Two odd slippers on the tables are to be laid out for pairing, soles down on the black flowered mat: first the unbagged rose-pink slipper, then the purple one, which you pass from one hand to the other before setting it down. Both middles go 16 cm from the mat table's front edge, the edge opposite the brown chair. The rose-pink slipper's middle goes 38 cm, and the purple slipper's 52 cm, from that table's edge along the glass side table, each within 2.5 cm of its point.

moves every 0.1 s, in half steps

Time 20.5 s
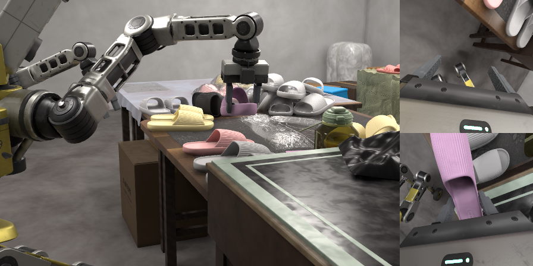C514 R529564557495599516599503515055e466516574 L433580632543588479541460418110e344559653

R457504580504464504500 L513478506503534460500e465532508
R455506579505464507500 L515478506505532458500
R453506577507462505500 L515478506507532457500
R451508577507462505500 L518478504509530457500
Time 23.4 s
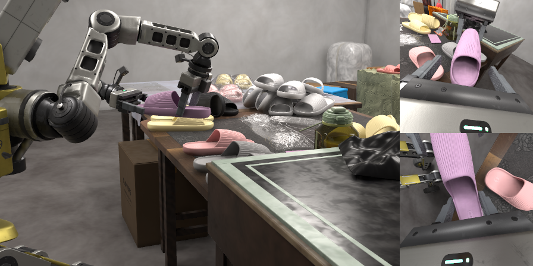C514 R492575608469593518549500587055e439512584 L468574620587521456455500411110e354593644

L500500500500500500460
L500500500500500500460
L500500500500500500460
L500498500500500500460
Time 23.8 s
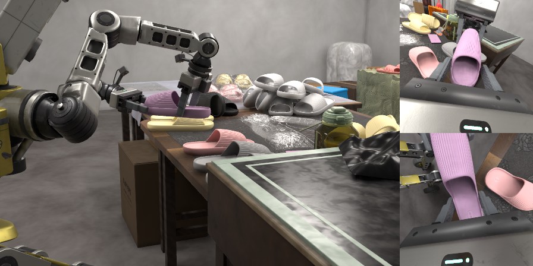C514 R492576608469593517549500587055e439512585 L468574620588521456455500410061e354593644

L498498500500500500460
R500500500500500500490 L498500498500500500490
R500500500500500500490 L500500500500500500490
R500500500500500500490 L500500500500500500490
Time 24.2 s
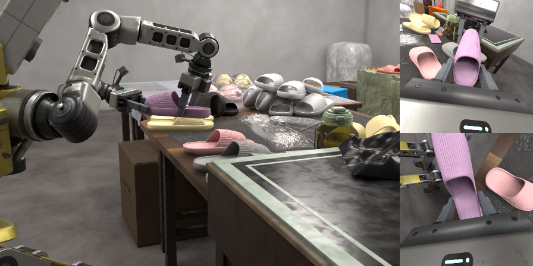C514 R492576608469593517549500587052e439512585 L468573620588521457456500410057e354593644

R500500500500500500490 L500500500500500500490
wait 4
R500500500500500500540
R500500500500500500540
R500500500500500500540
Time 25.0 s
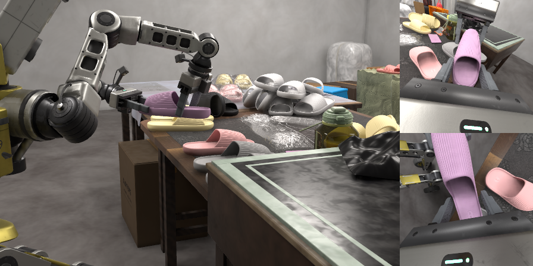C514 R492576608469593517549500587081e439512585 L467574620588521457456500410058e354593644

R500500500500500500529
L500498500500500498490
L500498500500500498490
L500500500498500500490
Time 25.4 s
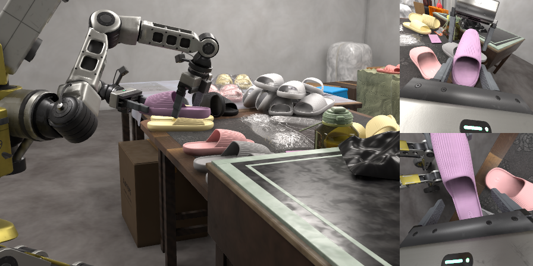C514 R492576608469593517549500587110e439512585 L468574620588521457456500410060e354593644

hold
R504488498
R511466493
R517444490 L505500513500496500500e497490506
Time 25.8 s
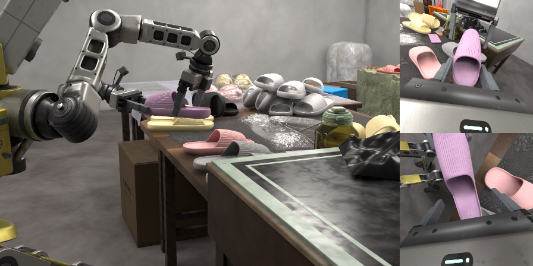C514 R493572607469593517549500587110e440511584 L468574620588521457456499410060e354593644

R524432487 L514502536500486500500e497486508
R524434487 L523508561502476500500e499488506
R517446490 L529512576502468500500e502492502
R511466495 L530516584500464502500
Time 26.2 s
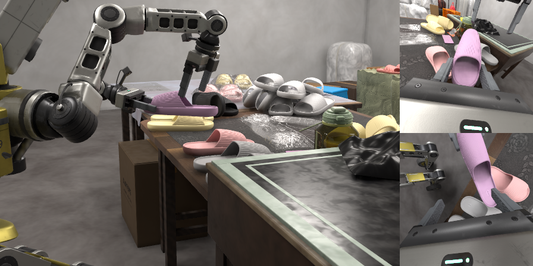C514 R497559605469593517549500587110e444508579 L472575632593522472471500404060e354591645

R504486498 L530518586500464502500
L528524586500464500500
R500500500 L528528584500464498500
L529534580500464500500
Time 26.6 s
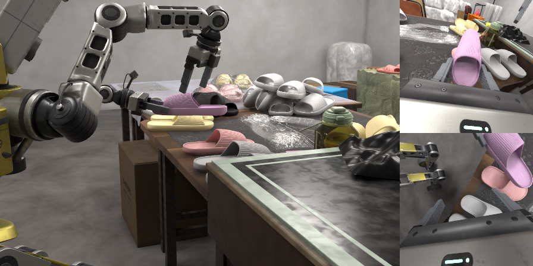C514 R498557604469593517549500587110e445508578 L479580650597522498498500400060e357590644

L527540576500464500500
L530550572500464498500
L534564568500468498500
L534576554500474498500
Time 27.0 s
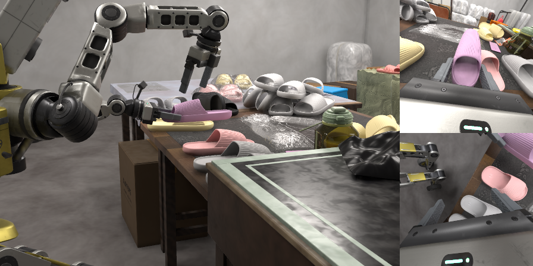C514 R498557604469593517549500587110e445508579 L486591666595522523524500403060e365594638

L532584536500482498500
L526578521
L517562510
L507544505
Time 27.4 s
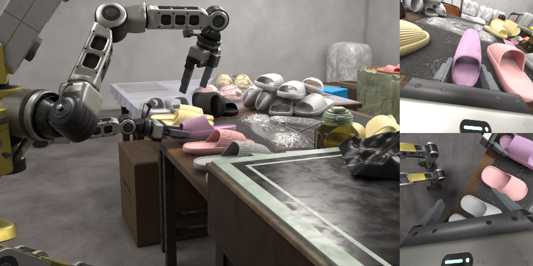C514 R498557604469593517549500587110e445508579 L491608672593521530531499405060e372596631

L504530500
L500520500500498500500
hold
L500508498500500502500
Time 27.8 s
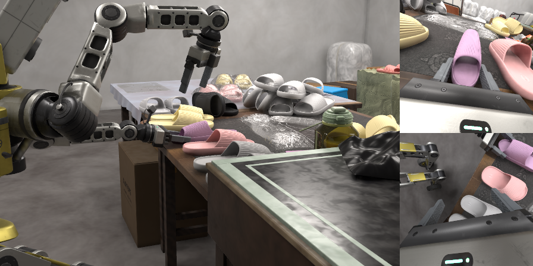C514 R498557604469593517549500587110e445508579 L492611672593520531532500405060e373596630

hold
hold
L500508498500500502540
L500508498500500502540
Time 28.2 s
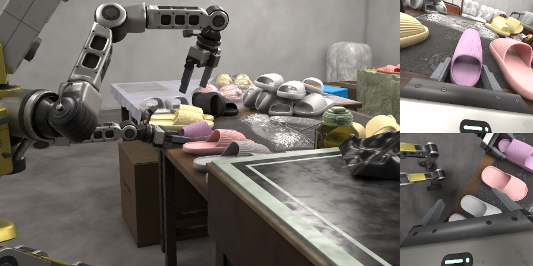C514 R498557604469593517549500587110e445508579 L492612672593521531532500405084e373596630

L500506500500500500540
L500500500500500500511
hold
L500500500
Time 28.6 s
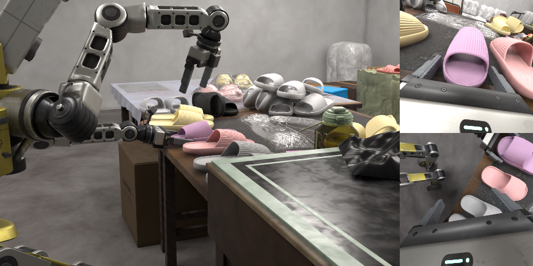C514 R498557604469593517549500587110e445508579 L492612672593521531532500405110e373596630

L487498492
L461492485
L434482480
L416470474
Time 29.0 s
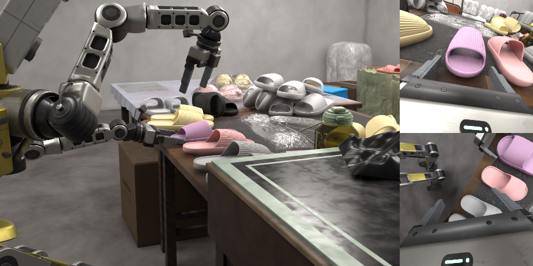C514 R498557604469593517549500587110e445508579 L484610669593521531532500405110e365605630

L411458471
L415452472e422528515
L428454476e436514517
L444462479e454508511
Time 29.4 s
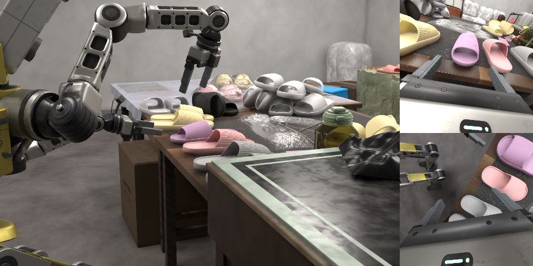C514 R498557604469593517549500587110e445508578 L466601664592521532532500405110e348613632

L463474486e471506505
hold
L498498498
hold
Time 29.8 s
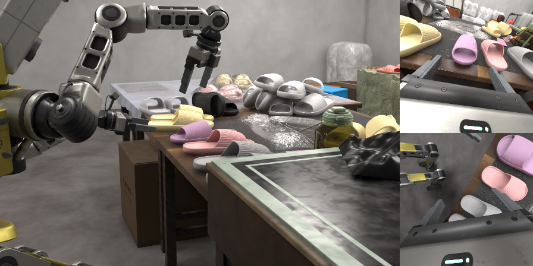C514 R498557604469593517549500587110e445508578 L461597662592521531532500405110e345614633

hold
hold
hold
hold
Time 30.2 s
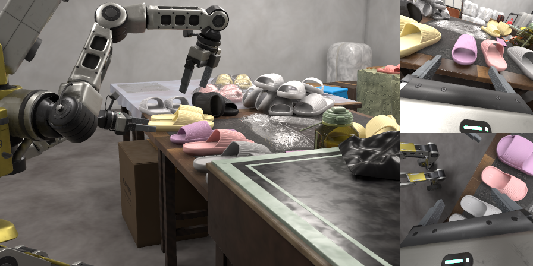C514 R498557604469593517549500587110e445508578 L461597662593521531532500405110e345614633

hold
hold
hold
hold
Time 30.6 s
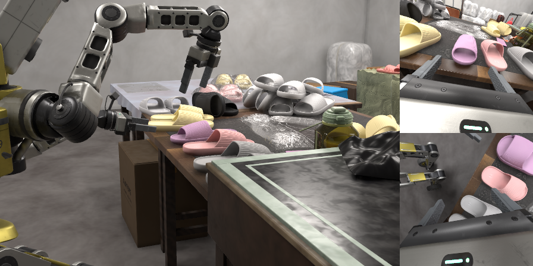C514 R498557604469593517549500587110e445508578 L461597662593521531532500405110e345614633

done
